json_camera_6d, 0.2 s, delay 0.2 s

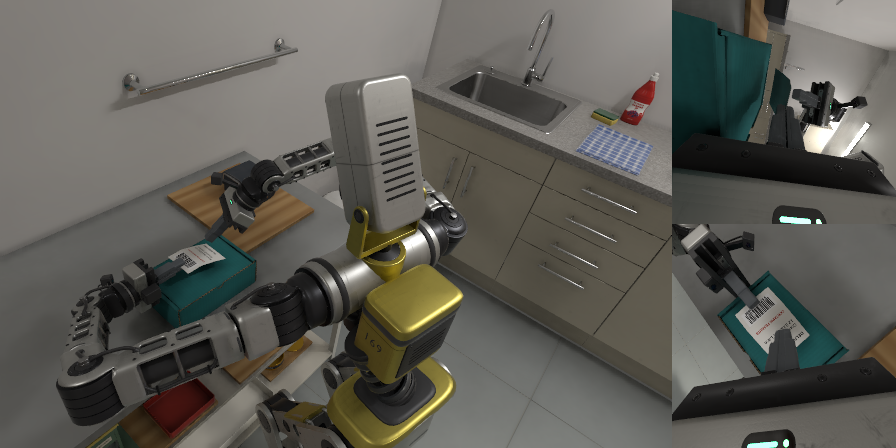R -304 29 1108, -69 67 26, -35 -63 69, 0. L -369 96 1066, 62 -43 65, 12 -77 -63, 0. Base. Camera 1676, 13 -77 -63
{"right": {"position": [-0.304, 0.029, 1.108], "rotation": [-0.627, -0.393, -0.672, -0.352, -0.627, 0.695], "gripper": 0.000}, "left": {"position": [-0.369, 0.096, 1.066], "rotation": [-0.771, -0.473, 0.427, 0.124, -0.768, -0.628], "gripper": 0.000}, "base": [0.000, 0.000, 0.000]}

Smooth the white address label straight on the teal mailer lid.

{"right": {"position": [-0.313, 0.065, 1.126], "rotation": [-0.626, -0.391, -0.674, -0.355, -0.627, 0.694], "gripper": 0.000}, "left": {"position": [-0.370, 0.116, 1.079], "rotation": [-0.771, -0.473, 0.426, 0.124, -0.768, -0.628], "gripper": 0.000}, "base": [0.000, 0.000, 0.000]}
